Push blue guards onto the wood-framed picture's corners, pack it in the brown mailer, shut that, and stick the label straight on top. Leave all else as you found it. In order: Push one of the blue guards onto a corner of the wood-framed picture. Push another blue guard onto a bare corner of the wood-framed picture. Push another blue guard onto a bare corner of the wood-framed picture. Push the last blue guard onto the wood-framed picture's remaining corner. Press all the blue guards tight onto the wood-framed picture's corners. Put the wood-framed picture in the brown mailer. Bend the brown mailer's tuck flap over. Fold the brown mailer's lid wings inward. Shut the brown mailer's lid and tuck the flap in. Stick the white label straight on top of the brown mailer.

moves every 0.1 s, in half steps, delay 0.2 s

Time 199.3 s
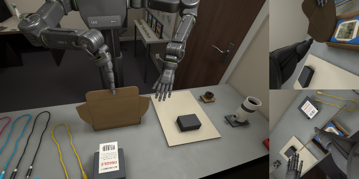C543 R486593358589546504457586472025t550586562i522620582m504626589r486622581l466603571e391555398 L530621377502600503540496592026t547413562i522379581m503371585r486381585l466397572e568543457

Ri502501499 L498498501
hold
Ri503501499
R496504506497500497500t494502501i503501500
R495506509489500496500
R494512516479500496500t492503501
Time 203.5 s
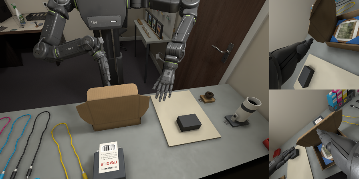C543 R474600380590543493472544415022t542589563i523620581m504626589r486622581l466603571e370590421 L530621376502600503540496592026t547413562i522379581m503371585r486379584l466397572e568543457

R424514507474450542500e422428492
R419516500474450542500e428428499
R410518489474452542500t499500500e429428507
R402520480476452541500t500500499e431428512 Lr499499498
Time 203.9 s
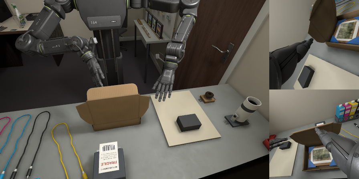C543 R461603382576564509491524403024t546587563i523620581m504626589r486622581l466603571e357578420 L530621376502600503540496592026t547413562i522379581m503371585r486379583l466397572e568543457

R391522469476452541500t501500500e435430517
R386524463476452541500e442434521
R382526460476452541500e450440522 Lr500497497
R382526460476452539500
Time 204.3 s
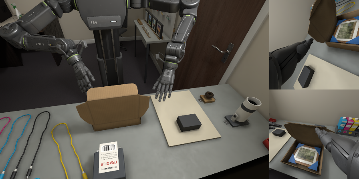C543 R442608377554582517515510402024t547587562i523620581m504626589r486622581l466603571e345566423 L530621376502600503540496592026t547413562i522379581m503371585r485380585l466397572e568543457

R382526460474452540500 Lr500497496
R384526459474452540500
R395528459476452541500 Lr500501500
R412530458477454538500 Lr500501501
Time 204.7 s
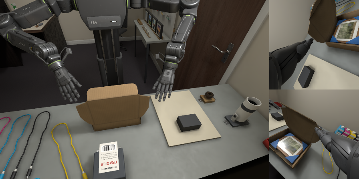C543 R421613369529594515541502409024t547587562i523620581m504626589r486622581l466603571e338558427 L530621376502600503540496592026t547413562i522379581m503371585r485377581l466397572e568543457

R446532451478460536500
R478532449480466530500
R501528456486474523500
R508518468490482517500
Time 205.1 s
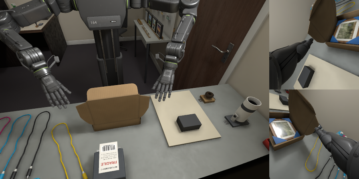C543 R409619360506600507562502421024t547587562i523620581m504626589r486622581l466603571e339557425 L530621376502600503539496592026t547413562i522379581m503371585r485378582l466397572e568543457

hold
R503502497
hold
hold
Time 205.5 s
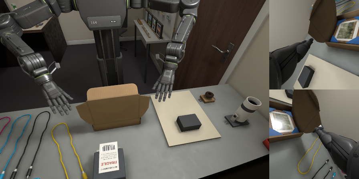C543 R410621356498600503568504426024t547587562i523620581m504626589r486622581l466603571e342559422 L530621376502600503540496592026t547413562i522379581m503371585r485378582l466397572e568543457

hold
R503502497500494500500 L498502494500506500500
R506506489500488500500 L497506488500512500500
R509512476500476500500 L492512473500522500500
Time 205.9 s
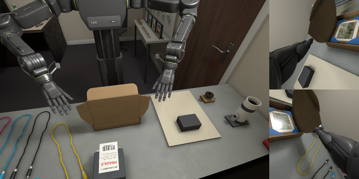C543 R410621356498600503568504427024t547587562i523620581m504626589r486622581l466603571e343559422 L530621376502600503540496591026t547413562i522379581m503371585r485378582l466397572e568543456

R513516466497468499500 L490516461500532500500
R518520457497460499500 L486520452498540501500
R524522455497456499500 L482524449498544501500
R529524457500456500500 L478524450498544501500
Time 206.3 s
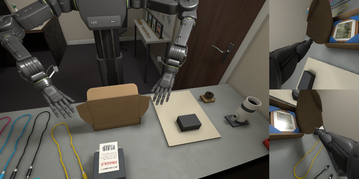C543 R412624350497600502580503439024t547587562i523620581m504626589r486622581l466603571e348561418 L529624370502600503555496583026t547413562i522379581m503371585r485378582l466397572e564547450

R536524463500460500500 L476524454498540501500
R540522472498468501500 L472524460498530501500
R540522481497480499500 L469522468498520501500
R535518489497494499500e542510482 L469520479498506501500
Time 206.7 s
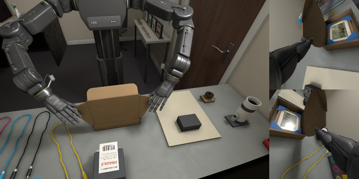C543 R418629343497600502592503460024t547587562i523620581m504626589r486622581l466603571e360566411 L525629361502600503573497568026t547413562i522379581m503371585r485378582l466397572e556556442

R528516499498506501500 L472516490499494498500
R517510510498522501500 L480508504499478498500e497486493
R511504521498534501500 L484502518499466498500
R505500531500544500500 L486498528500456500500
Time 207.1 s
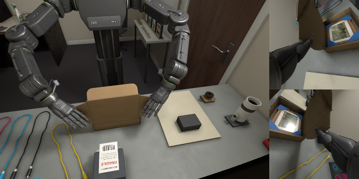C543 R423632341497600501591503460024t547587563i523620581m504626589r486622581l466603571e364567409 L520632358502600503573497569026t548413562i522379581m503371585r485378582l466397572e552558438

R505498537500546500500 L483498531500454500500t499500500i500500501
R505498537500546500500t498501500 L481498532500454500500t499499500
R509498535500546500500 L479500533500454500500e502456495
R513498534500546500500i500500501 L477500532500454500500i501500500e505480502
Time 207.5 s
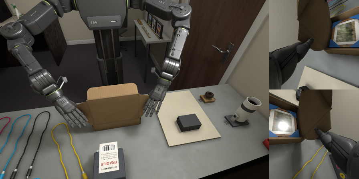C543 R424632347498600502577503437025t549586563i522620581m504626589r486622581l466603571e358564412 L518632363501600503552497585027t550415563i522379581m503371585r485378582l466397572e555549440

R515498535498546501500t498501499 L473500529500454500500t494497500
R518498536498546501500t497502499 L473498527499454498500t495498500
R519496533498548501500t496502499i501498502 L469496524498454496500
R520498531499548503500t495502499i501497503m500499500 L470496522500452496500t496498499
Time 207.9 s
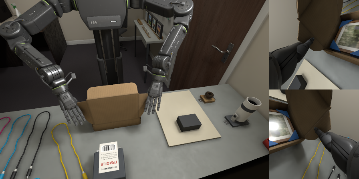C543 R425632352499600503557503418025t549586563i521621582m504626589r486622581l466603571e355565414 L515632368499600504526497596027t549414563i522379581m503371585r485378582l466397572e557548442

R521498528499546503500t495502499i501498502 L469498520500452496500t495498499
R523498527499546503500t494502499i502501499 L469498518501454497500t494498499i501501500
R525498526499544503500t495502500m500505494e528520490 L469498518499456498500t494498500
R520498522499536503500t497501500i502503496e528514488 L475498513499464498500i501500499e479512481
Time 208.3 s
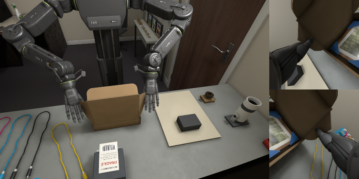C543 R429632357500600503532503405022t548587562i522619584m504623592r486622581l466603571e357570415 L510632371499600504498496600026t548413562i522379581m503371585r485378582l466397572e557553442

R515498515499524503500m500505494 L482498510498476496500i501501500
R502498504499500503500t495502500i501500499 L496498502498500496500t494498500i501500500
R492498492499478503500i501500499 L509498496499522498500i501500500
R483498486499462503500 L521498493501538497500i501499499
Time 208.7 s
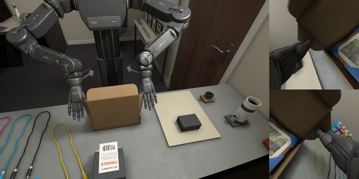C543 R431632359501600503516503401024t548587562i523621581m504626589r486622581l466603571e359571414 L507632372499600503483497598025t547413562i523381582m503371585r485378582l466397572e555555440

R481498482499456503500t495502501 L526498491501544497500t494498501
R480498480500454500500i501502498 L525498487499546498500
R482498479500454500500 L524498485500546500500t495499501
R484498479500454500500t497500501 L521500484500546500500i500499500e495470489
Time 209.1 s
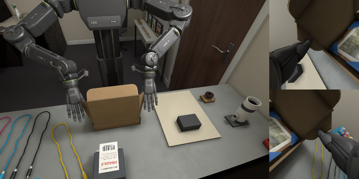C543 R428632356499600503540503408023t546588562i523621580m504626589r486622581l466603571e356568414 L510632371500600503507497600024t545412562i523380581m503371585r485378582l466397572e557552442

R489498479498454501500t496501501 L520498485500546500500e491466484
R489498479498452501500t497501500i500499501 L519498483499546498500t497499500i500500501e489476485
R489498479498454501500 L519498483499546498500t499499500i500501501e487490484
R489498479501454502500i499499502 L519498483499546498500e489506490
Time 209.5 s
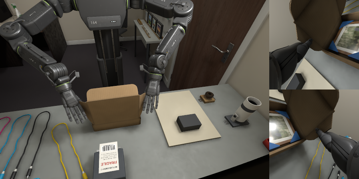C543 R426632352499600502564503423024t544588563i524622579m504626589r486622581l466603571e355565413 L514632368501600503534497594025t544412563i523379581m503371585r485378582l466397572e557547441

R488496481501456502500 L520496485500544500500t499500500
R479488492500466500500t499500500i499499502 L522490499500534500500t499500500
R469480505500478500500i500499501 L526480515498522501500t499500500i499501500
R463474520498496501500t501499500 L527474532498504501500t501500500i499500500
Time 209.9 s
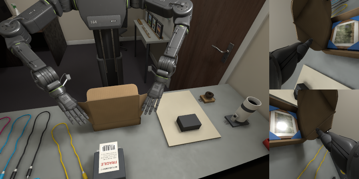C543 R423632349497600502581503442023t543589562i522621581m504626589r486622581l466603571e357562412 L518632365502600503557496582024t544412563i523380581m503371585r485378582l466397572e556549441

R463472531500510500500t503499500 L525472542500490500500t502501500
R471476532500518500500t504499500 L520476541500482500500t502501500i500499500
R479482527500520500500 L513482534500480500500
R487490516 L504490520t501500500
